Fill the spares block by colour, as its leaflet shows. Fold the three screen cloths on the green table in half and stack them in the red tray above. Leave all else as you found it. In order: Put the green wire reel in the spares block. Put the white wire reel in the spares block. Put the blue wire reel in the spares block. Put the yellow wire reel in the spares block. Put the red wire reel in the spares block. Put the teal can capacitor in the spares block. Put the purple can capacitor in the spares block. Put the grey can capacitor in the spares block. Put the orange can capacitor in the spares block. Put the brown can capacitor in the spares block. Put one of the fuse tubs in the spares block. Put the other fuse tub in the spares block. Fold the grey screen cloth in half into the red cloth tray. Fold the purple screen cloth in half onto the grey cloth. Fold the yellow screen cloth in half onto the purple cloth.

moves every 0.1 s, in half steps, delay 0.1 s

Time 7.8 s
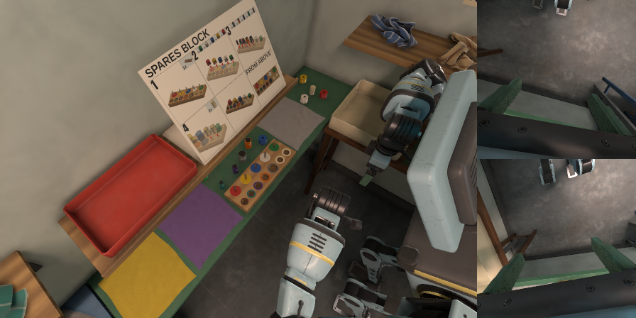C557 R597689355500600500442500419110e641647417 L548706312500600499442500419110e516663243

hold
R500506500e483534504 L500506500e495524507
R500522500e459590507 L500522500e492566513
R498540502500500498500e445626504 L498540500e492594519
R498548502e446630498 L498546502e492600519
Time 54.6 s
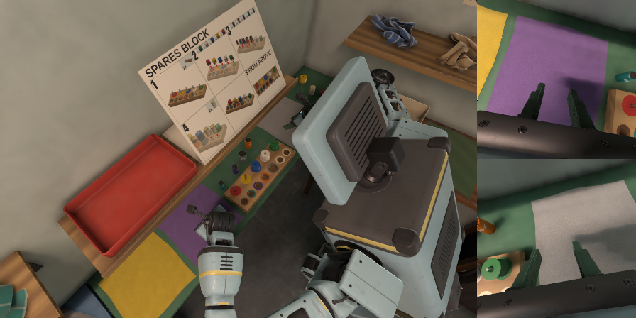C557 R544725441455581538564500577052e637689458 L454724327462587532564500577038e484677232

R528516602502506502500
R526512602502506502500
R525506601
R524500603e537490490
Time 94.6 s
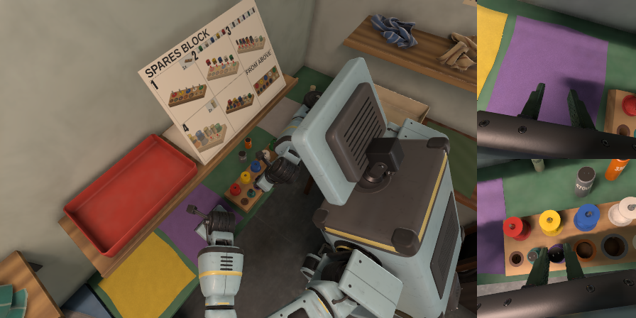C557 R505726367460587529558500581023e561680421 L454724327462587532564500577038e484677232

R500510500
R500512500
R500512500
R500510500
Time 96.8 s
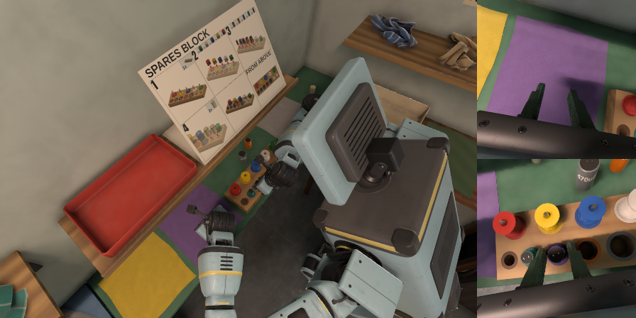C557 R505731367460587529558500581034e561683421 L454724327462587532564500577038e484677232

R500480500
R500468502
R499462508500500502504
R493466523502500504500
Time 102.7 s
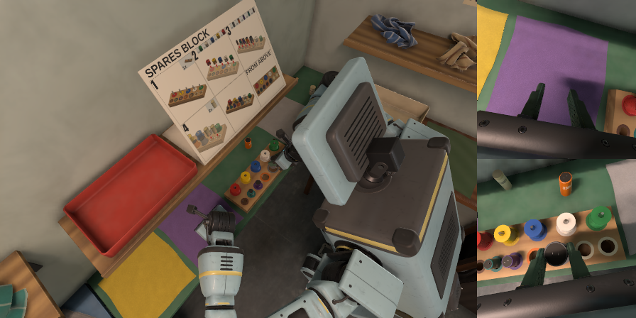C557 R522721387457585532561500580034e579673439 L454724327462587532564500577038e484677232

R500512500
hold
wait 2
R500502498
R500504500
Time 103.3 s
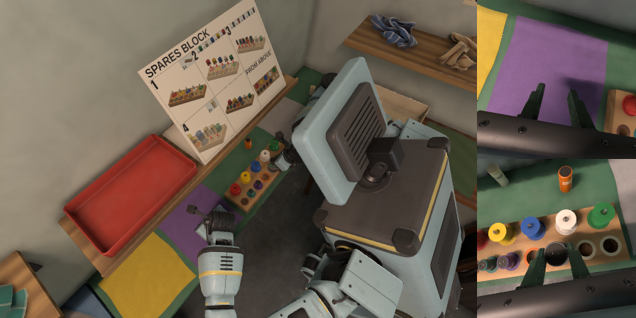C557 R521723387458585532560500580034e579675439 L454724327462587532564500577038e484677232

R500508500
R500510500
R500510500
R500510500
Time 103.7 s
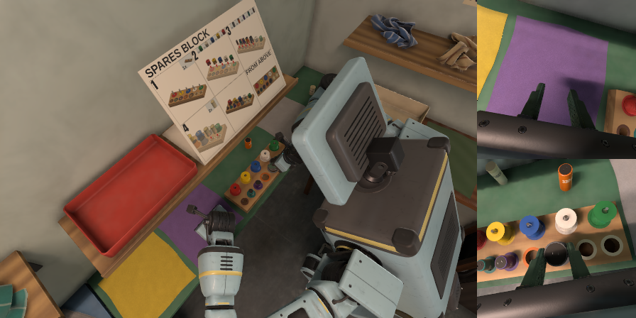C557 R521725387458585532560500580034e578676439 L454724327462587532564500577038e484677232

R500512500
R500512500
R500510500
R500510500
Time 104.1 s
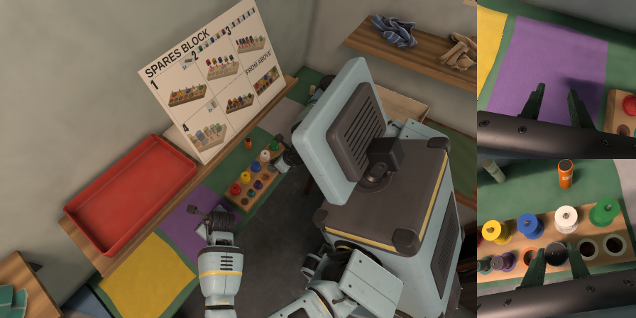C557 R521727387458585532560500580034e578678439 L454724327462587532564500577038e484677232

R500510500
R500510500
R500510500
R500510500
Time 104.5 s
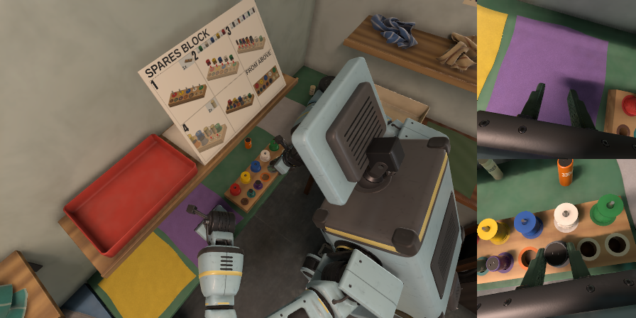C557 R521730387458585532560500580034e578679439 L454724327462587532564500577038e484677232

R500508500
R500500500
hold
hold
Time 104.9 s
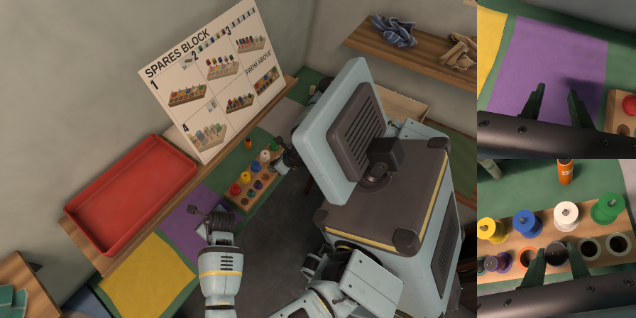C557 R521730387458585532560500580034e578680439 L454724327462587532564500577038e484677232

hold
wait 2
R500500500500500500510
hold
hold
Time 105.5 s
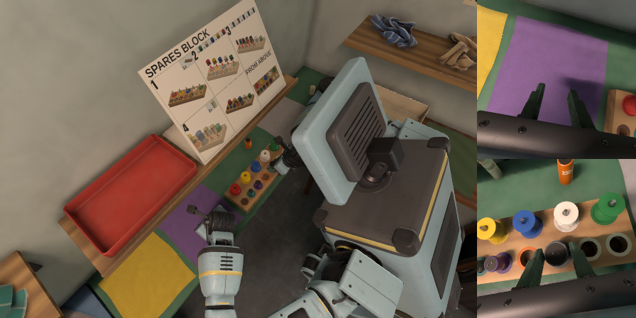C557 R521730387458585532560500580044e578680439 L454724327462587532564500577038e484677232

hold
R500498500
R500488500
R500478500
R500466504
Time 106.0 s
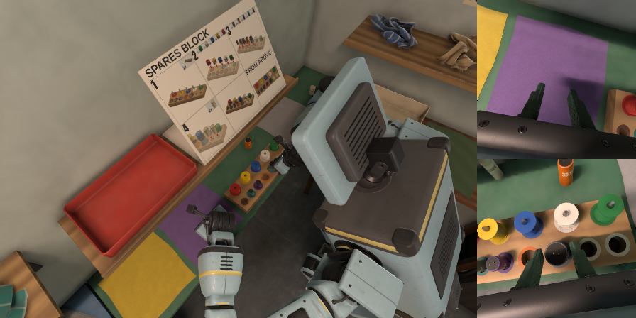C557 R521729387458585532560500580044e578679439 L454724327462587532564500577038e484677232

R495460509502500502500
R485468526504500504500
R475478543505500507500
R468488555507500509500
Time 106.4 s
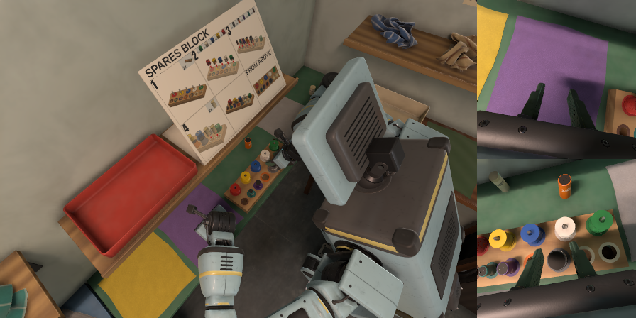C557 R519722391456583533560500580044e580676440 L454724327462587532564500577038e484677232

R463494558509500511500e524498517
R461500558507500509500e522498515
R461502556507500509500
R463506556505500509500
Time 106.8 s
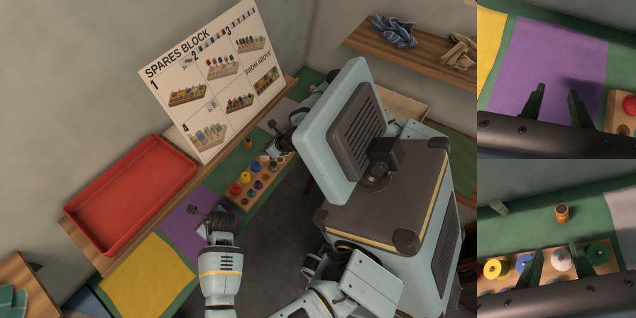C557 R511720403451578538561500580044e585675444 L454724327462587532564500577038e484677232

R464508554505500507500
R466510546502500502500
R470514537
R472514531498500498500
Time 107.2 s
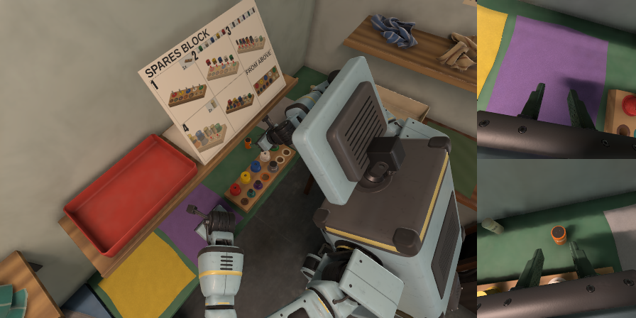C557 R503723414448576539560500580044e588678446 L454724327462587532564500577038e484677232

R474514529496500496500
R479512524
R486510517498500498500
R493504507
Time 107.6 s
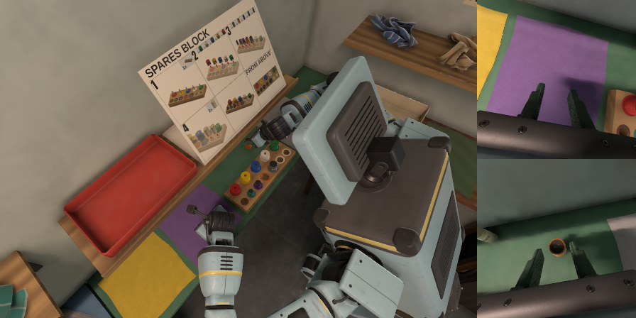C557 R498726419450578538560500580044e587680446 L454724327462587532564500577038e484677232

hold
hold
hold
R498504502
R496510502498500498500e498500500
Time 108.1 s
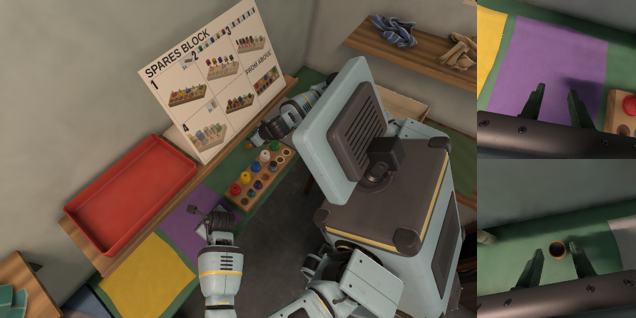C557 R498726420450578538560500580044e587680446 L454724327462587532564500577038e484677232

R496518504496500496500e494502497
R494522503494500495500e494506497
R494524503495500493500
R493524505495500493500
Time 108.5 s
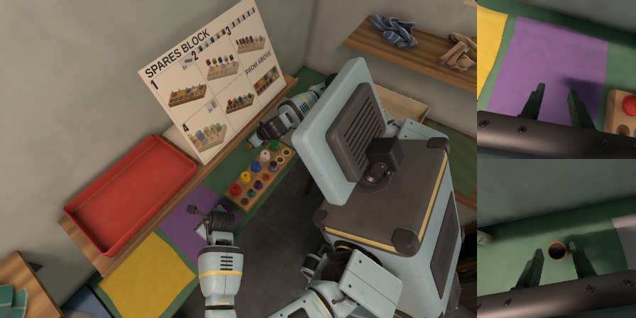C557 R496730421453581536561500580044e586681445 L454724327462587532564500577038e484677232

R493518505496500496500
R496514504496500498500
R498506500498500498500
R500502500
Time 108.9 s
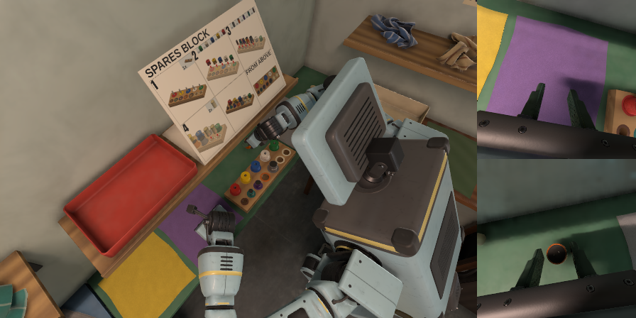C557 R495734421456583533561500580044e585683445 L454724327462587532564500577038e484677232

hold
R500500500500500500474
hold
hold
R500500500
